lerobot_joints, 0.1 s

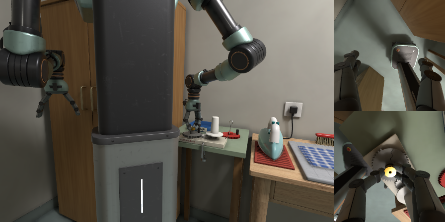R joints -29 30 109 27 -77 86, 264 -361 70, 0 0 -100, 24 -97 0, 17, tips 0 -17 145, 12 17 146, -12 17 147. L joints -11 6 117 6 -106 93, 350 258 159, 0 0 -100, 0 -100 0, 126, tips 0 75 145, 12 -74 147, -12 -74 147. Torso joints 885. Base. Camera -566 83 315, 93 -34 -17, -34 -94 2
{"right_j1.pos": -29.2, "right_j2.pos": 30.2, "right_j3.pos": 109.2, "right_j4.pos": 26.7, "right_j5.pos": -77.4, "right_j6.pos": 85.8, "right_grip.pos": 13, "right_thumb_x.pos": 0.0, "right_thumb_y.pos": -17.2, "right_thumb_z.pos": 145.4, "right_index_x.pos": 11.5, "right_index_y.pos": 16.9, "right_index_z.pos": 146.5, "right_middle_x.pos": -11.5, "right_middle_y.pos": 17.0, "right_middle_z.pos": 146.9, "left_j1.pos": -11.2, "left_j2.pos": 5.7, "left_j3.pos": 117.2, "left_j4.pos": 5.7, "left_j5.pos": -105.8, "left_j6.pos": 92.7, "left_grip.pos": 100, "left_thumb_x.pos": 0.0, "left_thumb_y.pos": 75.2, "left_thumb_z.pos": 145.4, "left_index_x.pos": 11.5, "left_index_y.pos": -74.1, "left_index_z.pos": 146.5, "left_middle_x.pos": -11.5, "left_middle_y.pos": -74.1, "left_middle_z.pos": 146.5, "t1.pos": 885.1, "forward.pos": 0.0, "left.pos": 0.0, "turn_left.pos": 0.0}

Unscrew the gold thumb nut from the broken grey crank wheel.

{"right_j1.pos": -29.2, "right_j2.pos": 30.6, "right_j3.pos": 109.1, "right_j4.pos": 27.2, "right_j5.pos": -77.4, "right_j6.pos": 57.9, "right_grip.pos": 2, "right_thumb_x.pos": 0.0, "right_thumb_y.pos": -1.6, "right_thumb_z.pos": 138.7, "right_index_x.pos": 11.5, "right_index_y.pos": 6.3, "right_index_z.pos": 142.7, "right_middle_x.pos": -11.5, "right_middle_y.pos": 4.5, "right_middle_z.pos": 142.8, "left_j1.pos": -11.2, "left_j2.pos": 5.7, "left_j3.pos": 117.2, "left_j4.pos": 5.6, "left_j5.pos": -105.8, "left_j6.pos": 92.7, "left_grip.pos": 100, "left_thumb_x.pos": 0.0, "left_thumb_y.pos": 75.2, "left_thumb_z.pos": 145.4, "left_index_x.pos": 11.5, "left_index_y.pos": -74.1, "left_index_z.pos": 146.5, "left_middle_x.pos": -11.5, "left_middle_y.pos": -74.1, "left_middle_z.pos": 146.5, "t1.pos": 885.1, "forward.pos": 0.0, "left.pos": 0.0, "turn_left.pos": 0.0}
